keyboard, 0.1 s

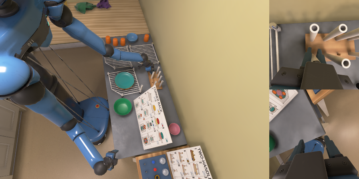R -57 1097 11, 29 92 25, -10 29 -95, 64. L 254 1142 755, 50 87 -3, -6 0 -100, 18. Base. Camera 1997, 6 90 44, 100 -7 0

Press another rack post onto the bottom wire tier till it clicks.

L> r2 x18
